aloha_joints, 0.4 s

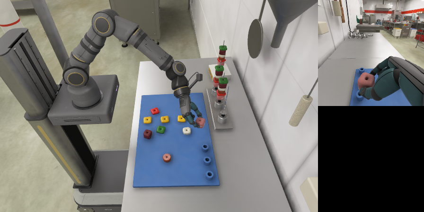R joints -13 36 -27 98 122 -40 -14, 563 -221 145, 62 -28 -73, -42 -91 0, 16, tips 13 19 105, 13 58 105, 5 37 54. Torso joints 577. Base. Camera 463 -767 794, -6 70 -71, 100 1 -7
[-0.219, 0.623, -0.473, 1.703, 2.134, -0.690, -0.243, 0.20, 0.013, 0.019, 0.105, 0.013, 0.058, 0.105, 0.005, 0.037, 0.054, 0.577, 0.000, 0.000, 0.000]

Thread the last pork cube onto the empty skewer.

[-0.231, 0.492, -0.354, 1.605, 2.166, -0.710, -0.526, 0.01, 0.013, 0.027, 0.103, 0.014, 0.051, 0.104, 0.005, 0.037, 0.053, 0.577, 0.000, 0.000, 0.000]
